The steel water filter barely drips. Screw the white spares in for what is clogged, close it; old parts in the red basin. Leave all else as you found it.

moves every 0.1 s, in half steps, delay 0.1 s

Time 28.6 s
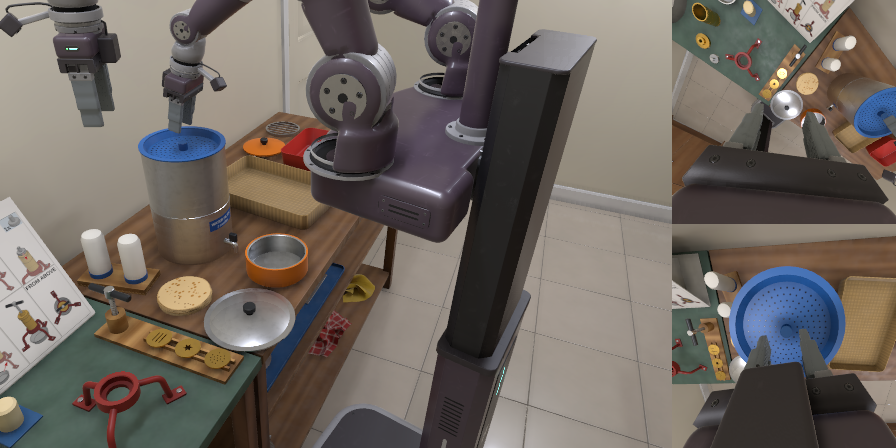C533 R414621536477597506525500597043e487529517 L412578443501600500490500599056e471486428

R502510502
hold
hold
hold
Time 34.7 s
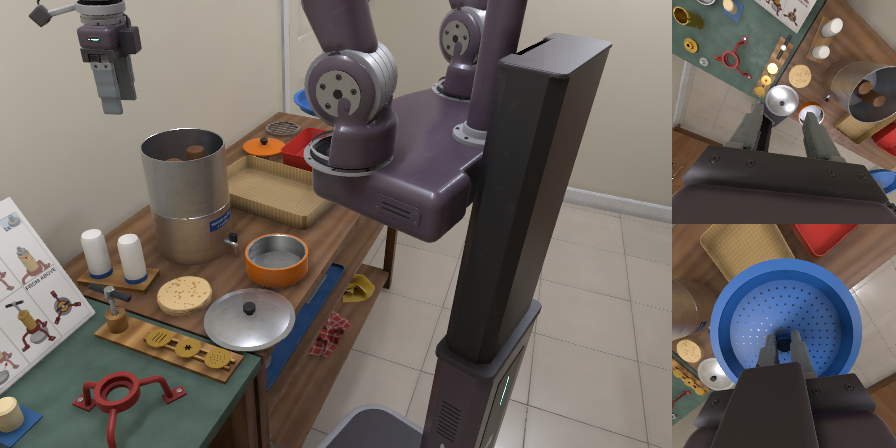C533 R511616578485597520581500559021e544500537 L418578463501600500506500600056e474485440

B486497438
B488498449
B491498464
B495499482
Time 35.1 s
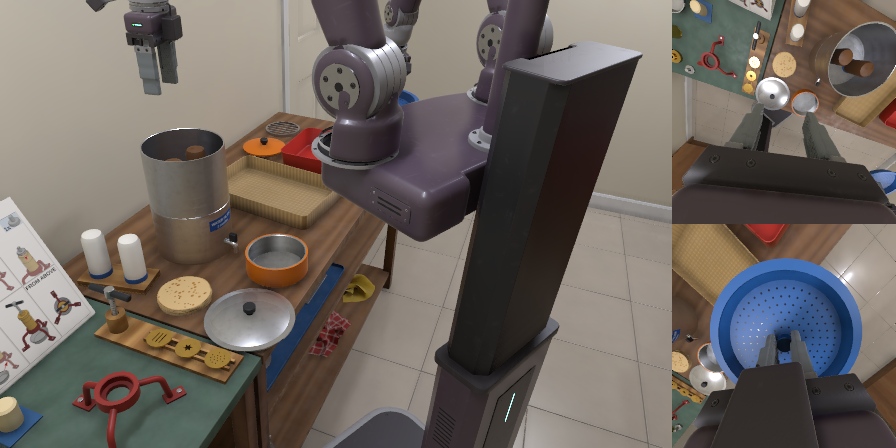C533 R539616580489597522590500545021e562500534 L428578482501600499523500597056e478486450

L500500496500500500500 B499500489
B500501480
B500501463
B499501448
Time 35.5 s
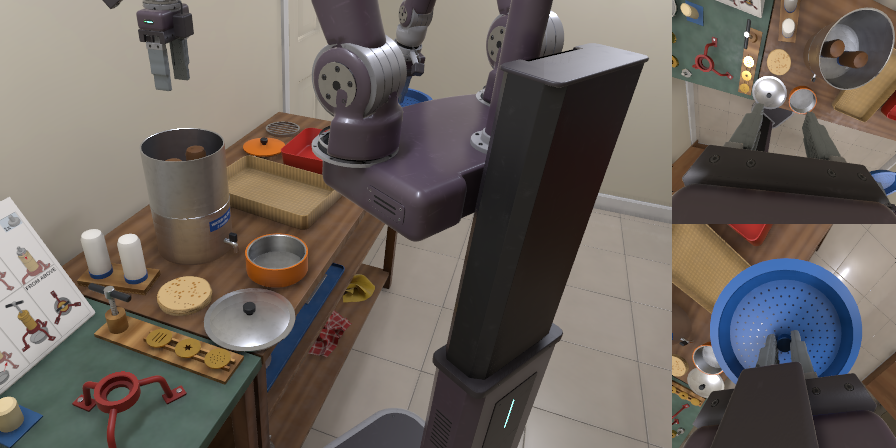C533 R547616580490597523592500539021e568500533 L430578489501600499528500596056e478486455

B499501438
B499500433
B499500434
B498501441
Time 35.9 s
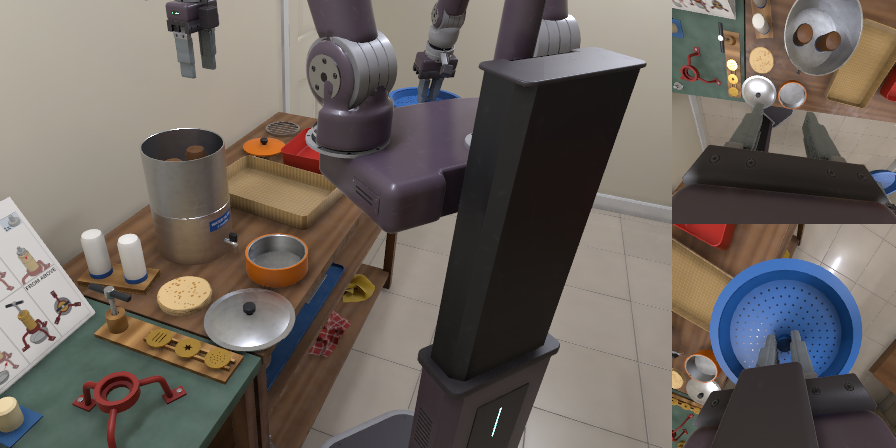C533 R572616580494597524598500522021e585500529 L441578511501600499545500589056e482486469

B499501453
B499501469
B500500485
B500501488
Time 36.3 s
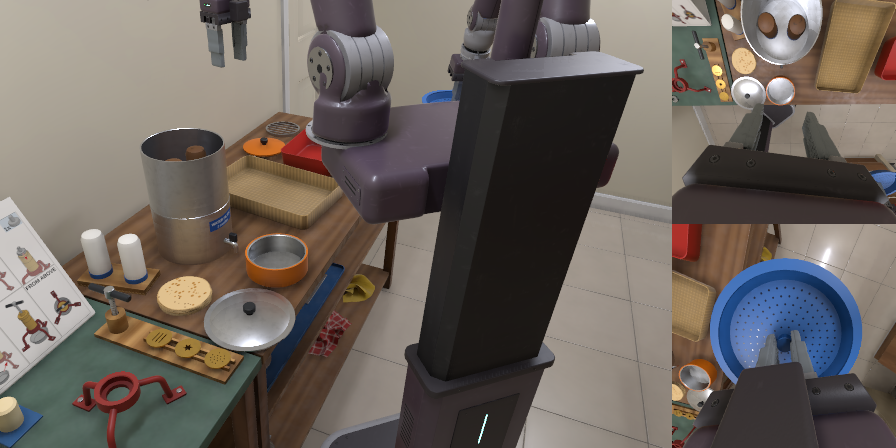C533 R588616577497597525599500510021e593500526 L449578524500600499555501583056e484486476

B502503477
B502506459
B503507445
B504508436
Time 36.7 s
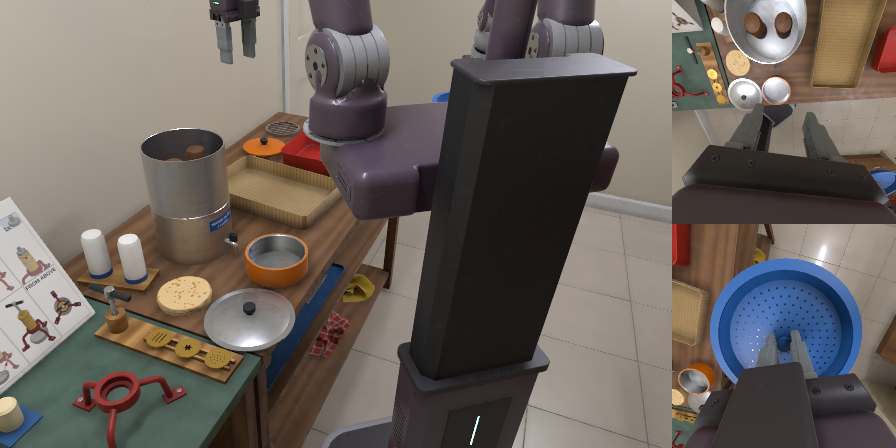C533 R598616573500597525600500501021e600500522 L455578534500600499563500578056e486486484

B504509433
L502498499 B504508435
B503507442
B503506454
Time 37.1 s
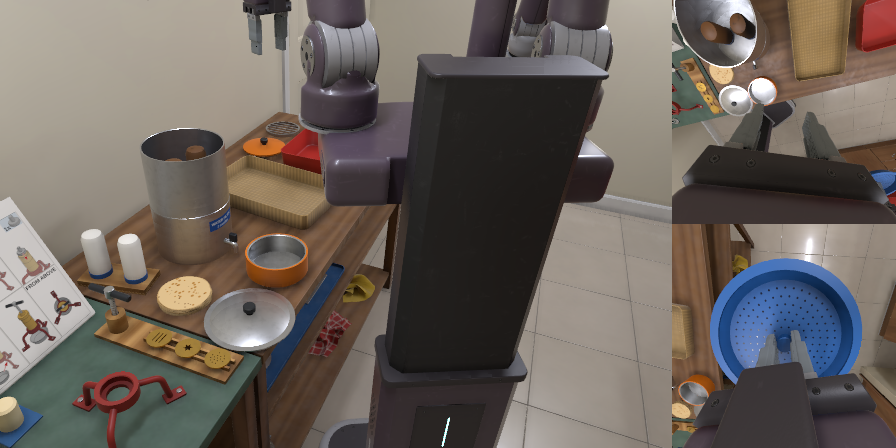C533 R618616564504597524598500482021e610500513 L470578552500600499576500564056e492486497

B501504470
B501502486
B500503488
B501508476
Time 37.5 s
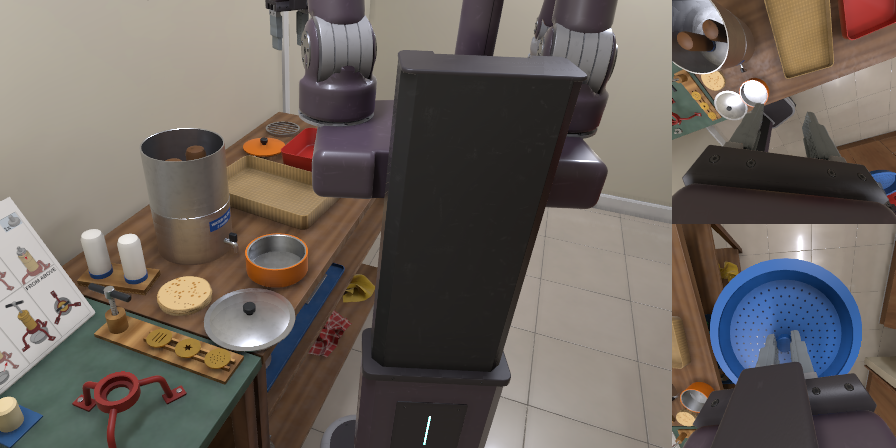C533 R626616559506597524597500474021e613500509 L478578559500600499581501558056e494486502

B502514459
B503518445
B503521436
B504522433
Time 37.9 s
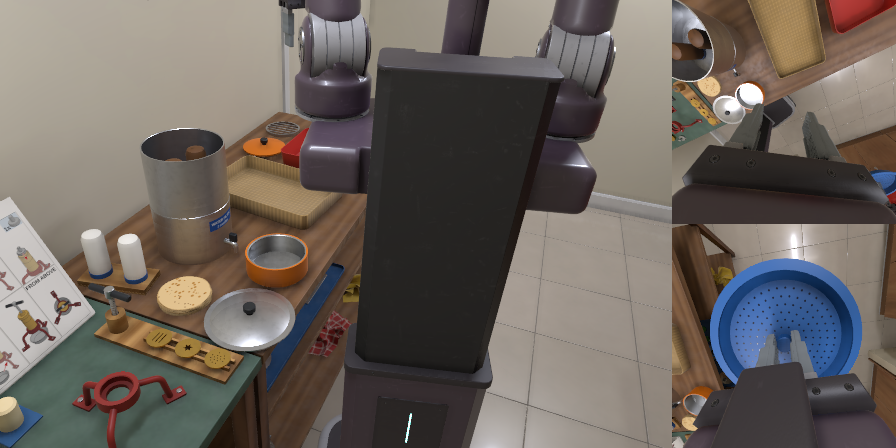C533 R634616549509597523592500462021e615500501 L487578569500600499588500547056e496486511

B504521436
B503519443
B502515454
B501509471
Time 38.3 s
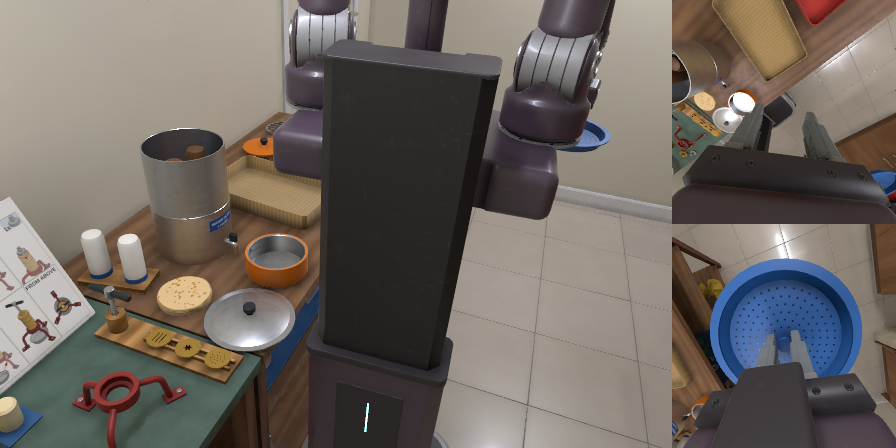C533 R643616535513597521584500446021e615500491 L502578581500600499595500531056e500486521

B500504488
hold
hold
hold
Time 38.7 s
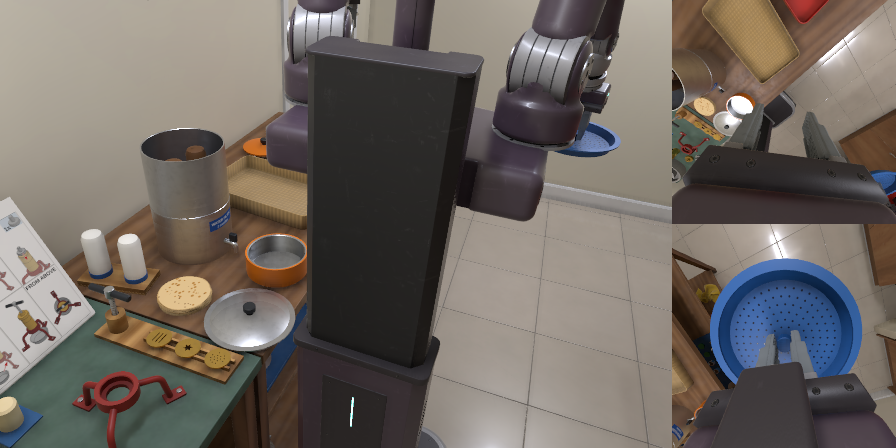C533 R644616532514597520582500443021e615500490 L505578582500600499596500527056e500486522

hold
L494500498
L479508487500494500500
L461516475500488500500
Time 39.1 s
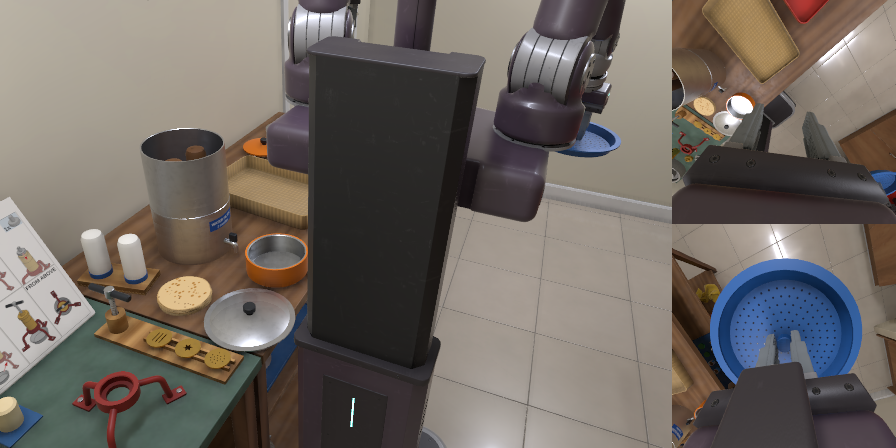C533 R644616532514597520582500443021e615500490 L504579582500600499596500528056e500486522

L442524463500484500500
L426532454500478500500
L417536450502474501500
L415538449502472501500
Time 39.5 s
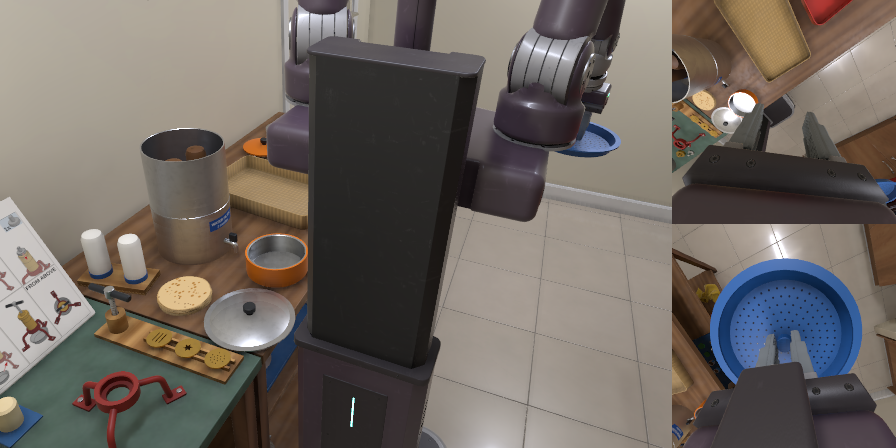C533 R644616532514597520582500443021e615500490 L491585574500600499591500541056e494484519

L413538448499472502500
L415538449499470502500
L415538449499468502500
L415538449499468502503
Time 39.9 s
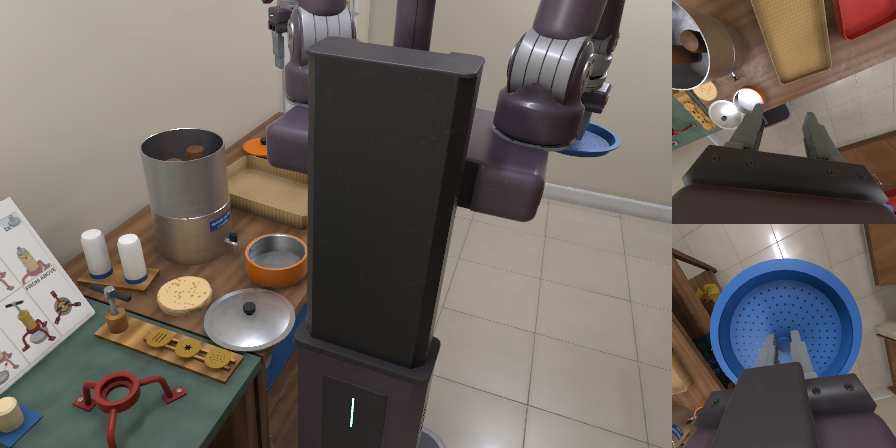C533 R644616532514597520582500443021e615500490 L474593564501600500581500559056e486485517

L413538448499466502500
L413540448499466502500
L413538448501466503500
L413538448501466503500
